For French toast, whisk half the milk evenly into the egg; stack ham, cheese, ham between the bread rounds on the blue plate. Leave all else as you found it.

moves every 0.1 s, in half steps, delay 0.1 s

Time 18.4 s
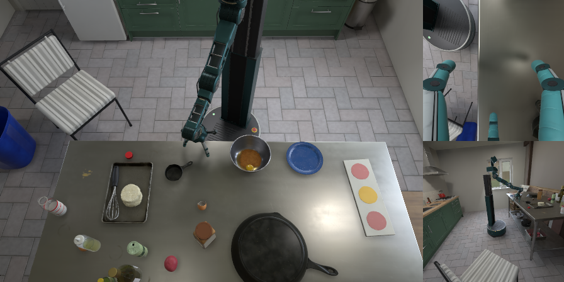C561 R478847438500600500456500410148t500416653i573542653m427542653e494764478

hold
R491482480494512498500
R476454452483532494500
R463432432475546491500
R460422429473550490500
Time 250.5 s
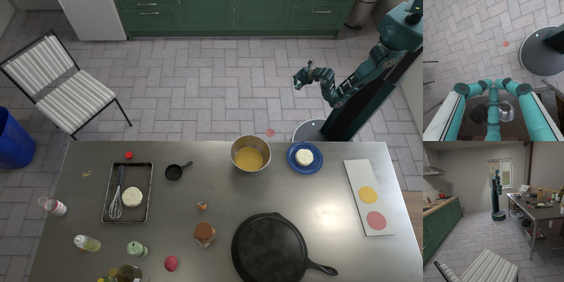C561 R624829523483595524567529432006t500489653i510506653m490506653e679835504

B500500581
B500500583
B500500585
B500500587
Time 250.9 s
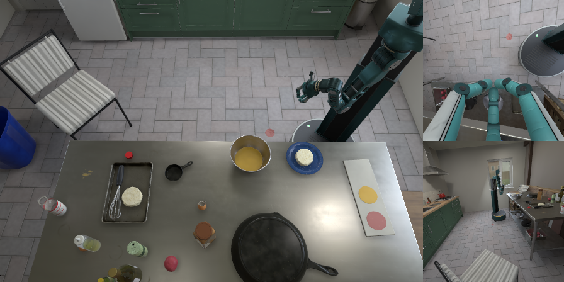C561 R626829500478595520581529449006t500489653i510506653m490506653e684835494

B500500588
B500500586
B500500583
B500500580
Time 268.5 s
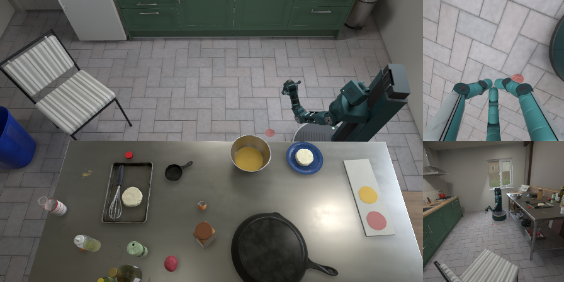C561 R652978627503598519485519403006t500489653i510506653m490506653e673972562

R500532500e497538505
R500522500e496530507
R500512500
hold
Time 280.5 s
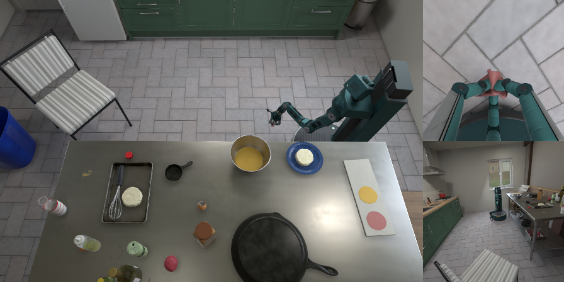C561 R631999588500600500595500533005t500489651i507504649m489506648e688974541

R500454500e500456500
R500454500e500456500
R500456500e500456500
R500458500e500456500
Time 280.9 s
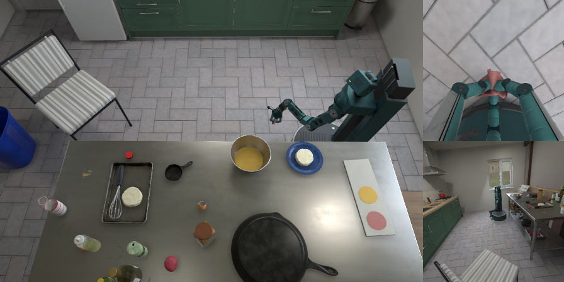C561 R631999588500600500595500532005t500489651i507504649m489506648e688965541

R500458500e500456500
R500456500e500456500
R500458500e500456500
R500456500e500456500
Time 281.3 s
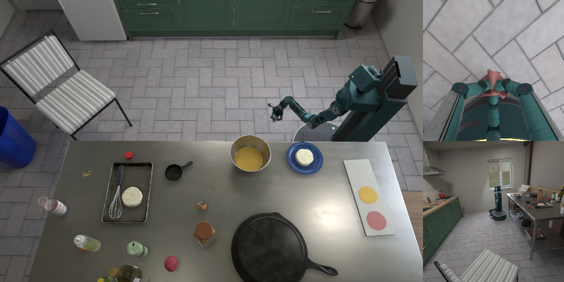C561 R631999588500600500595500532005t500489651i507504649m489506648e688956541

R500456500e500456500
R500454500e500456500
R500456500e500456500
R500456500e500456500
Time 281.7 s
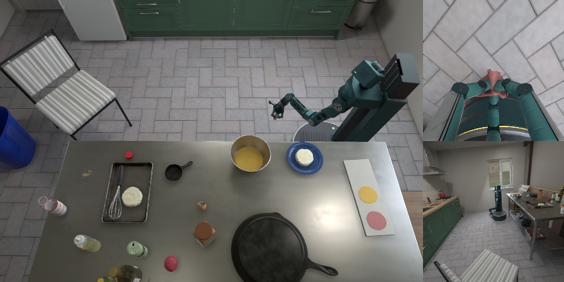C561 R631999588500600500595500532005t500489651i507504649m489506648e688947540

R500458500e500456500
R500456500e500456500
R500456500e500456500
R500456500e500456500
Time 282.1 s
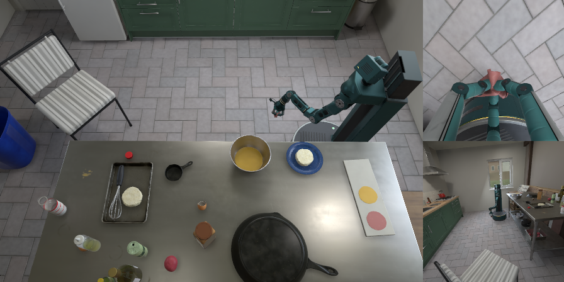C561 R631996588500600500595500532005t500489651i507504649m489506648e688937540

R500454500e500456500
R500456500e500456500
R500458500e500456500
R500456500e500456500
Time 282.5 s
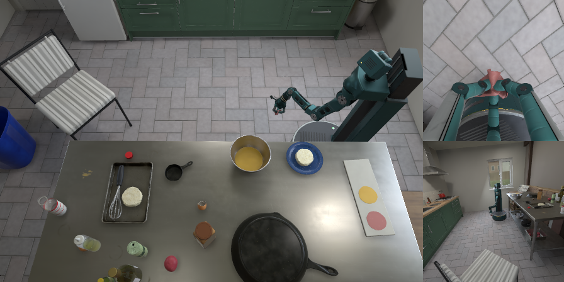C561 R631987588500600500595500532005t500489651i507504649m489506648e688928540

R500456500e500456500
R500456500e500456500
R500456500e500456500
R498454499e500456500
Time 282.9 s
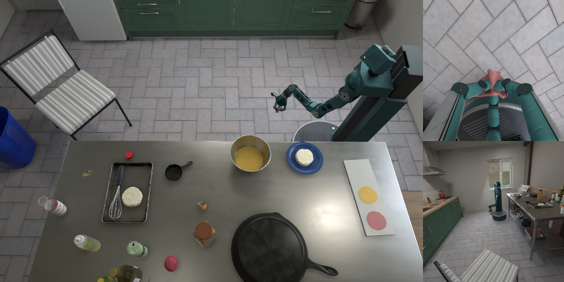C561 R631978588500600500595500532005t500489651i507504649m489506648e688919541

R500456500e500456500
R500458500e500456500
R500458500e500456500
R500458500e500456500
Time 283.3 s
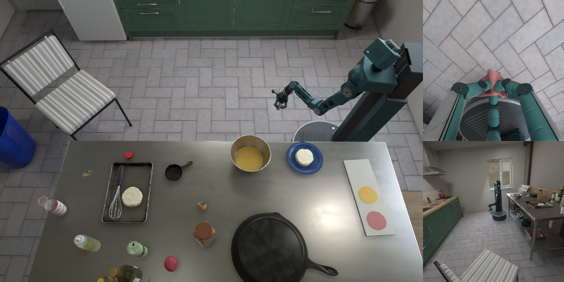C561 R631969588500600500595500532005t500489651i507504649m489506648e688910540

R500456500e500456500
R500456500e500456500
R500456500e500456500
R500454500e500456500
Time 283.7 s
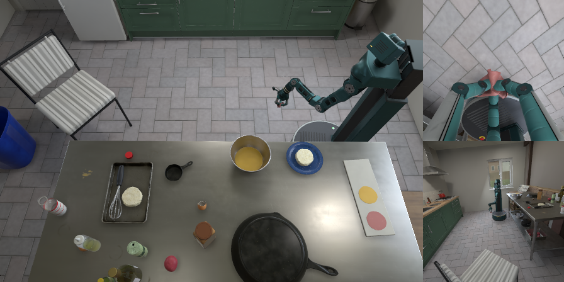C561 R631960588500600500595500532005t500489651i507504649m489506648e688901541

R500456500e500456500
R500460500e500456500
R500466500e500456500
R500474500e500462500
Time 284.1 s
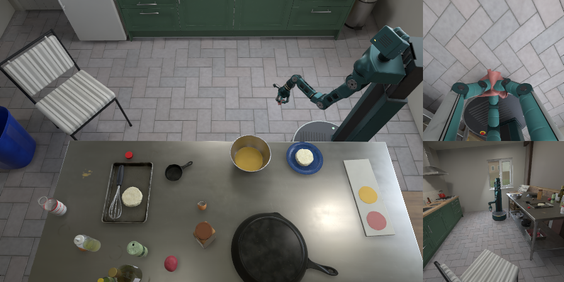C561 R631951588500600500595500532005t500489651i507504649m489506648e688892541

R500480500e500474500
R500488500e500488500
hold
hold
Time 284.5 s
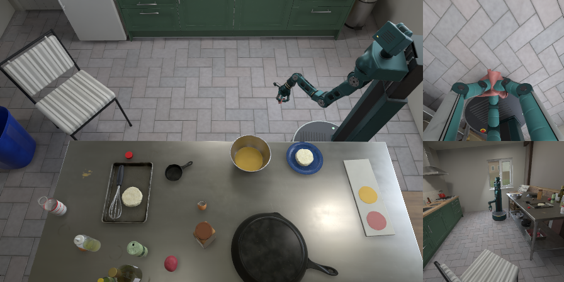C561 R631948588500600500595500532005t500489651i507504649m489506648e688886541

R500496500
R500492500e500494500
R500484500e500484500
R500472500e500470500
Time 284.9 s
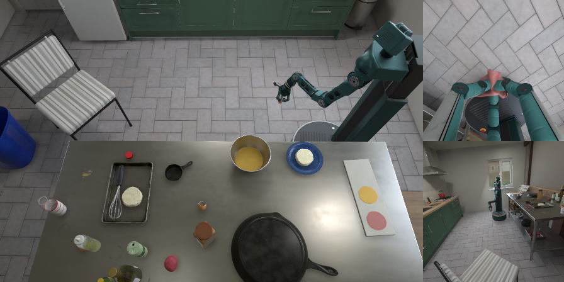C561 R631947588500600500595500532005t500489651i507504649m489506648e688886541

R500462500e500460500
R500452500e500456500
R500444500e500456500
R500444500e500456500
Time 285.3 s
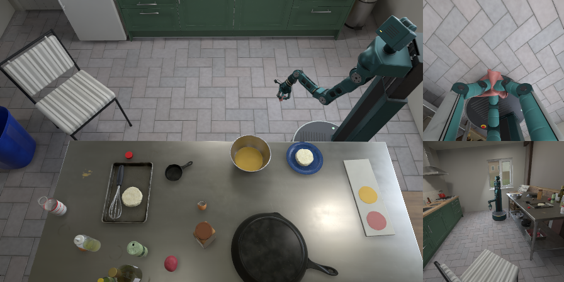C561 R631938588500600500595500532005t500489651i507504649m489506648e688879541

R501452498e500456500
R501456498e500456500
R500456500e500456500
R500458500e499456502
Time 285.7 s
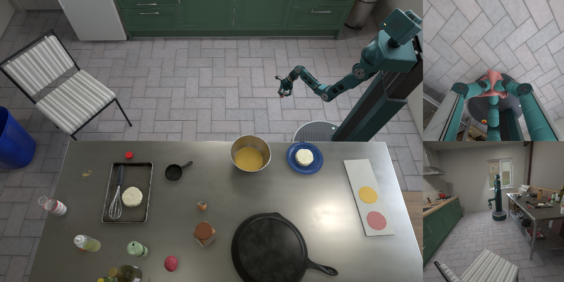C561 R631928588500600500595500532005t500489651i507504649m489506648e688870540

R500458500e500456500
R500456500e500456500
R500452500e500456500
R500456500e500456500
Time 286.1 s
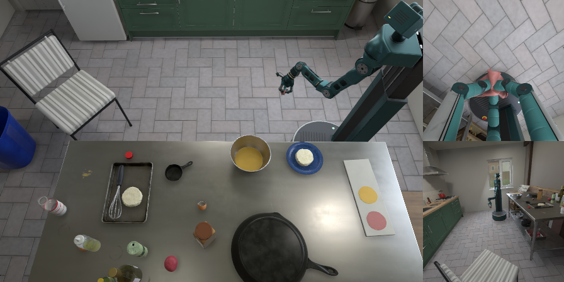C561 R631919588500600500595500532005t500489651i507504649m489506648e688861540

R500460500e500456500
R500456500e500456500
R500456500e500456500
R500456500e500456500
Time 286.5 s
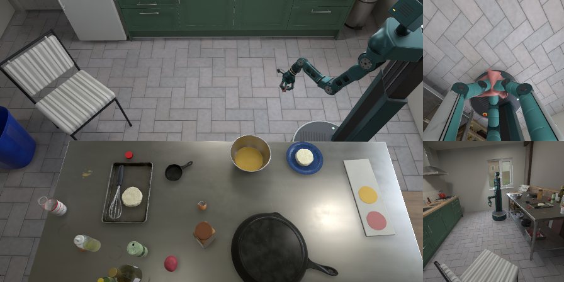C561 R631910588500600500595500532005t500489651i507504649m489506648e688851540

R500456500e500456500
R500456500e500456500
R500460500e500456500
R500468500e499456502
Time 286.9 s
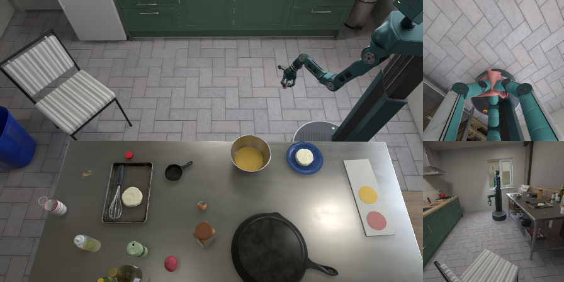C561 R631901588500600500595500532005t500489651i507504649m489506648e688842540

R498480499e499470502
Re500486500
R500498500
hold
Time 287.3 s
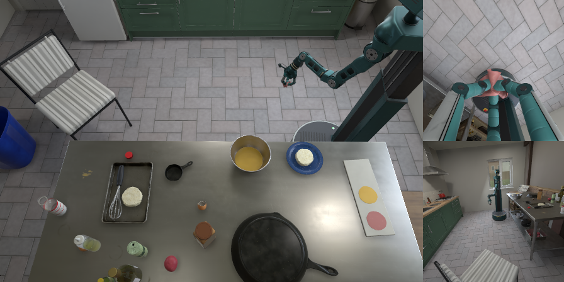C561 R631898587500600500595500532005t500489651i507504649m489506648e688836541

hold
R486482463497490501500
R472466425493482503500
R467458403492476502500
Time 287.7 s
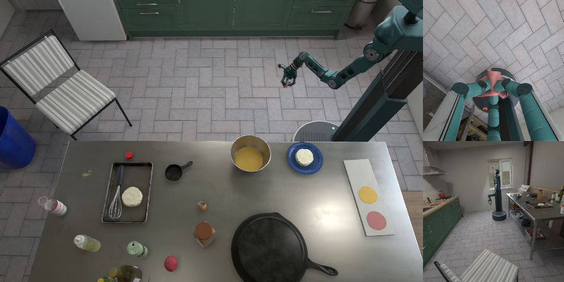C561 R629895583499600499593501537005t500489651i507504649m489506648e688836540

R468458404490476501500
R473456405490474501500
R475454408492476502500
R478452408493476500500
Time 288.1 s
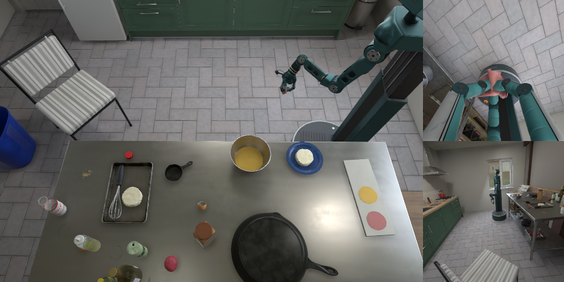C561 R623887563499600493585504552005t500489651i507504649m489506648e688838534

R479452406493474500500
R479450406493474500500
R482448406494474498500
R483446407496474500500
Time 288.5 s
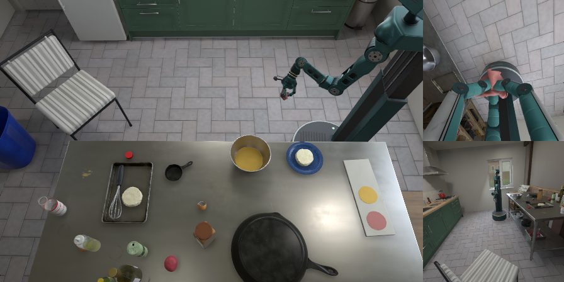C561 R619877544501599489575507566004t500489651i507504649m489506648e687838529

R486446406496474500500
R488448407496476500500
R488448407497476501500
R488448407497478501500
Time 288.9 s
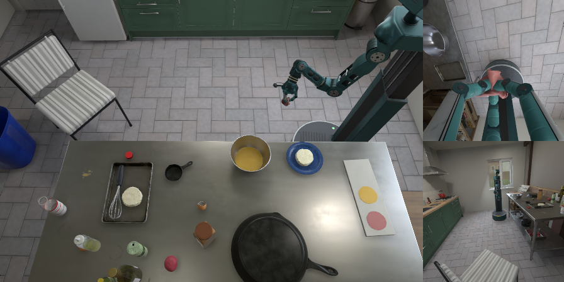C561 R616866524503599488562508578004t500489651i507504649m490506648e683837526

R489448405497478501500
R492448405497478501500
R492448405497480501500
R492448405497482501500
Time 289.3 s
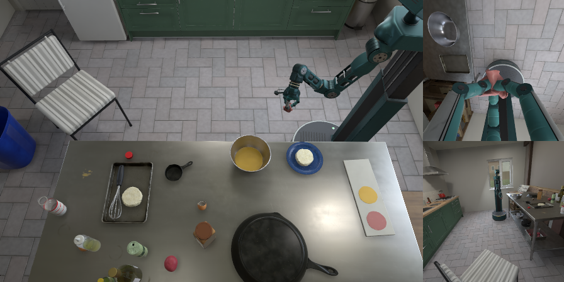C561 R614855505504599488548509587004t500489651i507504649m490506648e676836522

R493450403496482502500
R494452404496482502500m511494494
R499452405496482502500t500515492
R500452403496484502500
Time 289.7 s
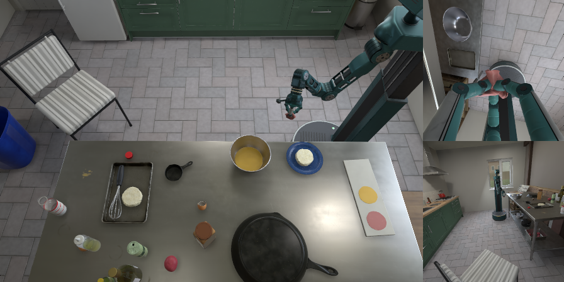C561 R613845485505599487537510592004t500489651i507504649m490506648e668832515

R503454402495486504500t500516492m511494493
R505456402495486504500i484491490
R508458401495486504500
R511460400493486503500t500516491m512493493
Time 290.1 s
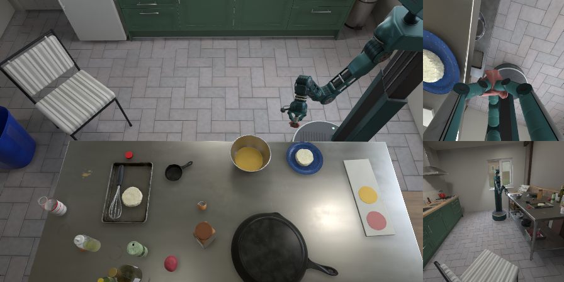C561 R614835464504599485526513596004t500489652i507504649m490506648e661828506

R514462400493486503500i483490489
R517466402495486504500
R519468399495486504500
R524472399495486504500
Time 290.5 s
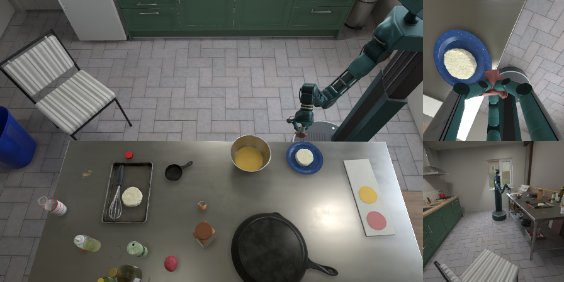C561 R617828444503598482516517597004t500489652i507504649m490506648e658823494

R525478400497486505500
R526488407497488508500
R523498420497488508500
R516502444498492506500
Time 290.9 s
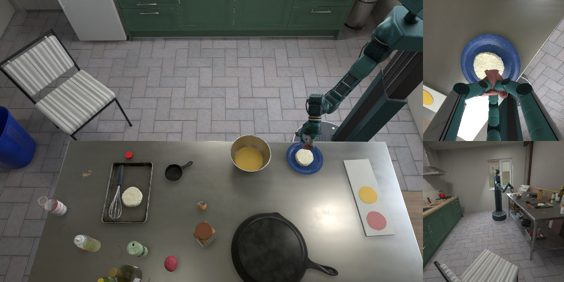C561 R622824423501598481506519598004t500489652i507504649m490506648e658818482

R510500466500494504500
R504500486499498502500
R502500497
hold
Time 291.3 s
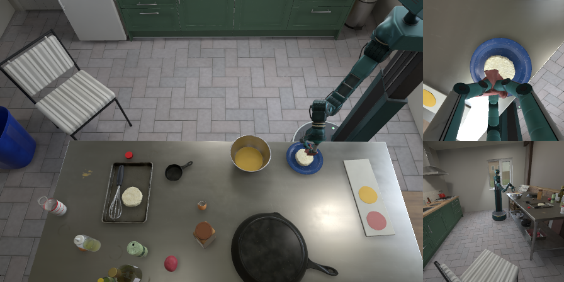C561 R623825417499598481502519598004t500489652i507504649m490506648e660816478

hold
hold
R495532471497500501500
R491562447496498500500
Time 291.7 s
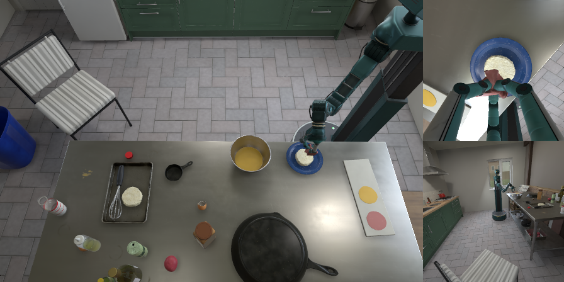C561 R623825417499598480502520598004t500489652i507504649m490506648e660816478

R495566459500498500500
R498546489504500500500
R500530512513500501500
R499520521523500501500
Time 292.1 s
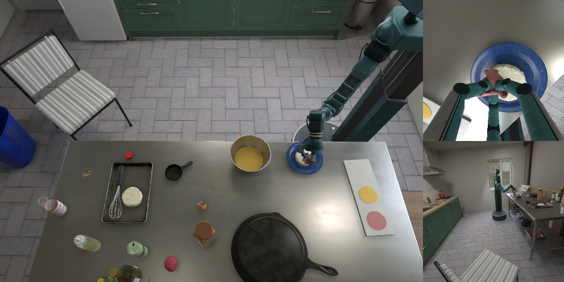C561 R622837410500598482502518598004t500489652i507504649m490506648e663818477

R501518517531500500500
R501520510532500499500
R500518504522500499500
R499516502512500500500
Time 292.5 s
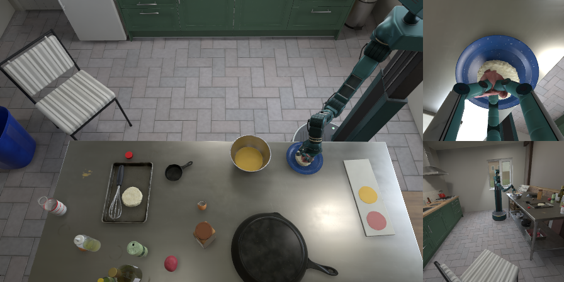C561 R622841414500600502502498600004t500490652i507504649m490506648e662814474

R502510501
hold
hold
hold
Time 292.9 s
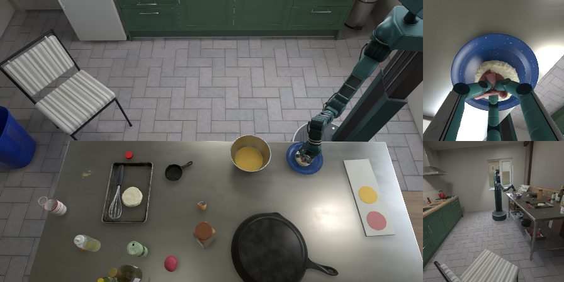C561 R622842414500600505502495600004t500490652i507504650m490506648e662814472

hold
hold
R500500504503500499500t500514492i485491491m510494494
R500500507504500500500t500506496i494496496m504497498
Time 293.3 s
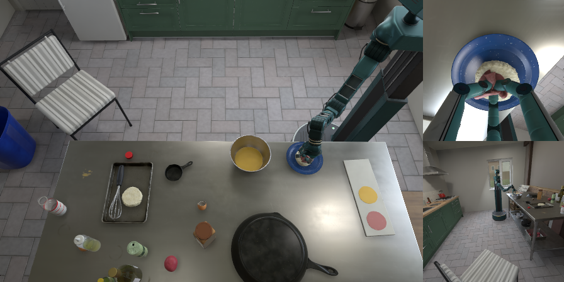C561 R622843414500600505502495600004t500490652i507504650m490506648e662814472

R500498507507500500500t500496500i505503502m497502503
R500498507t500494501i507504503m495503504
R497498508506500499500t500489501i512507503m490506504
R499500509507500500500t500493501i508505502m495503502
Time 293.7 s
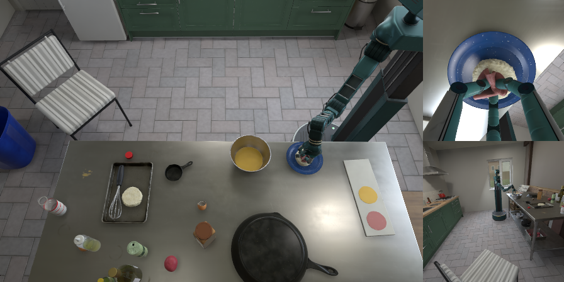C561 R622842416500600509502491600014t500485652i513507652m486508652e662813472

R499498509507500500500t500489500i508504500m494504500
R500498507504500500500t500493500i502501500m499501500
R500498507t500489500i505503500m494503500
R502498508502500501500t500493500i503501500m497502500
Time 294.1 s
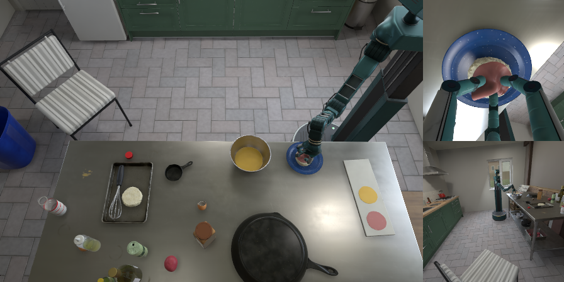C561 R622842418500599513502487599032t500473652i520512653m480511653e662812471

R502498508t500489500i507504500m492504500
R500498507t500494500i504502500m496502500
R500500507t500491499i507504500m493504500
R500500507m495503500
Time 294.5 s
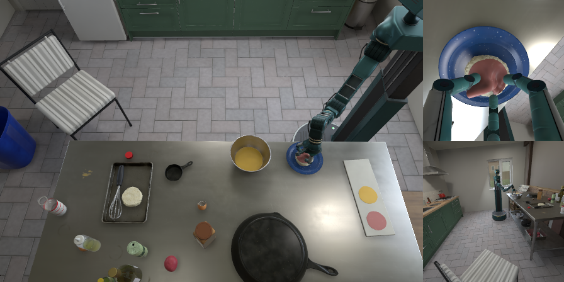C561 R622841419500599514502486599048t500463652i526515653m474515653e662813472

hold
Rt500503501
Rt500505501
Rt500505501
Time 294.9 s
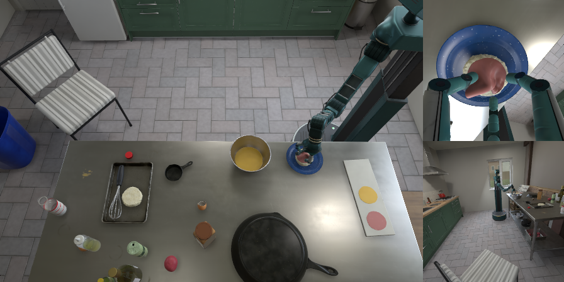C561 R623842420500599514502486599057t500460652i531518653m469518653e662813472

hold
R499500502
Rt500501500
Rt500501500
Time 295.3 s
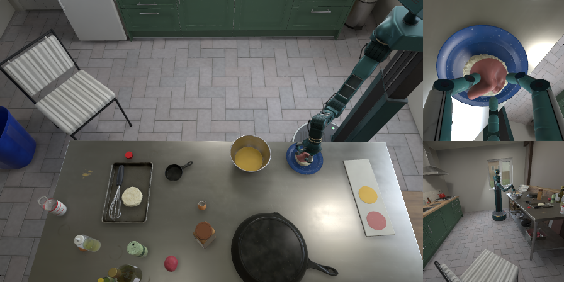C561 R622842420500599514502486599055t500464653i531518653m469518653e662813472

hold
R500490500t500501500
R500472500
R500458500494500498500
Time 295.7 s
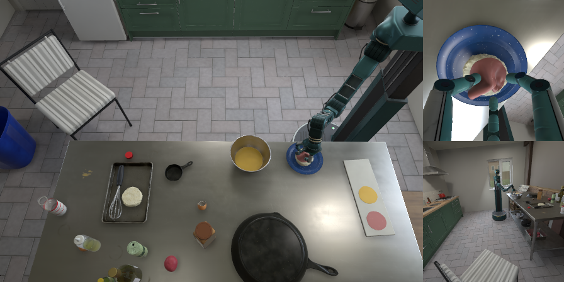C561 R622840420500599514502486599054t500465653i531518653m469518653e662813472

R499456497484500499500
R500460496476500501500t500499500
R500464493471500501500
R501468491469500500500
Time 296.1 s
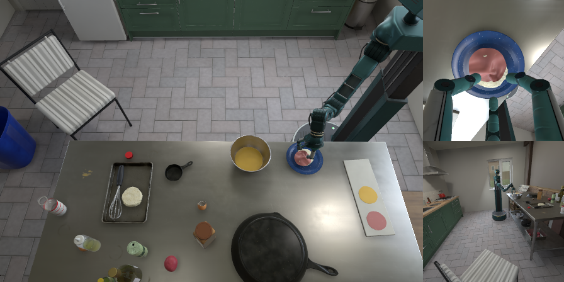C561 R622832419500600501502499600054t500464653i531518653m469518653e660813473

R500474493472500499500
R500480496478500501500
R499486497486500500500
R501494498491500499500
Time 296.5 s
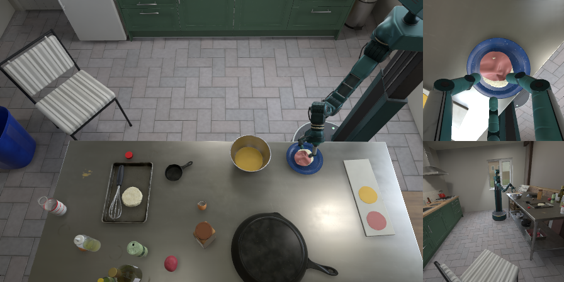C561 R623826417499599483502517599055t500464653i531518653m469518653e660815477

hold
hold
hold
hold
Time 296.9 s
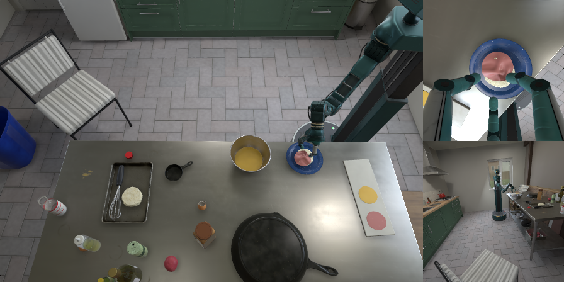C561 R623826417500598481502519598055t500464653i531518653m469518653e660816478

hold
R498518499510514499500t500505500i495497500m505497500
R496538495520526498500t500508500i493496500m507496500
R497548493523532498500t500512500i490494500m510494500
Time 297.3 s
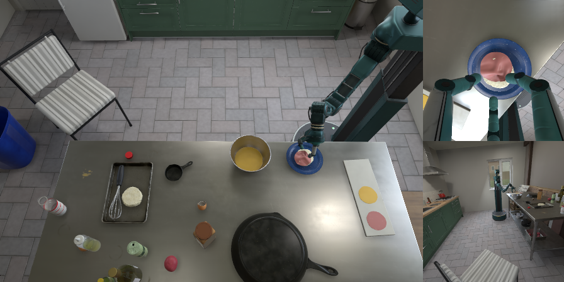C561 R622828417499599485508515599050t500467653i528516653m472516653e660816478

R499546494523530498500t500504499i495497498m505497498
R499544497517522499500t500501500i498499500m502499500
R499540497510514499500t500504500i496498500m504498500
R497534501t500504499i496498499m504498499
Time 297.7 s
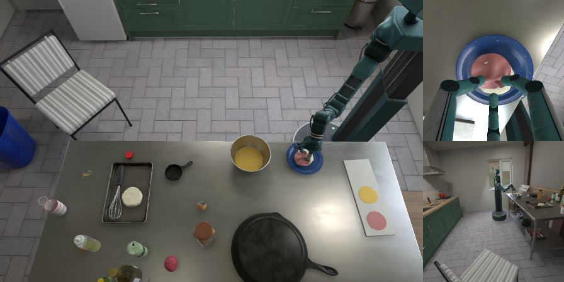C561 R622838416500600499526501597035t500473652i522513652m478513652e664816474

R499526502t500501500i499499500m501499500
R501516503t500501500i499499500m501500500
R503506499t500505499i494497498m505497498
Rt500509497i489494495m511494495
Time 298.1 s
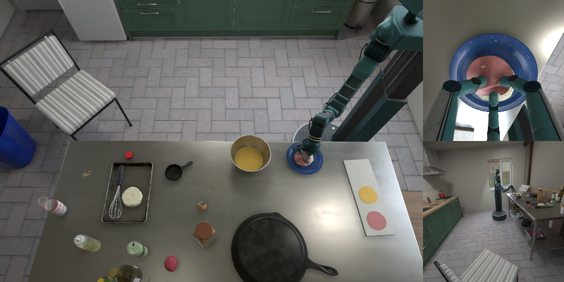C561 R622843416500600500528500596028t500477652i519511652m481511652e665818475

Rt500510496i487493494m513493494
Rt500508497
Ri494497498m506497498
Rt500503499
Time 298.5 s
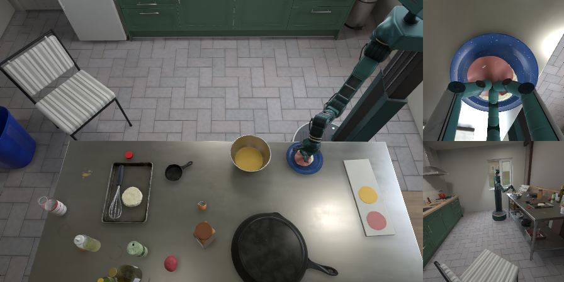C561 R622843416500600500528500596002t500488648i507504647m493504647e665818475

Rt500502500i496498499m504498499
Rt500502500
Rt500502500i496497498
Rt500503500i495497498m505497498
